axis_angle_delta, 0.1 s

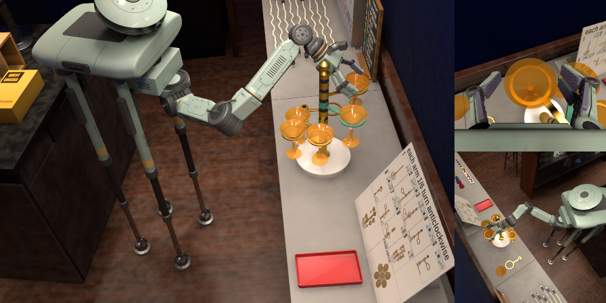R 905 57 1175, 77 0 -64, 0 -100 0, 104. Base. Camera 1134 -1266 2209, -35 62 -70, 92 38 -12

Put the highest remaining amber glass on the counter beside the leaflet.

position: 0.0 0.0 -0.2; rotation: 0.05 0.91 -0.42 0.1
base: 0.0 0.0 0.0
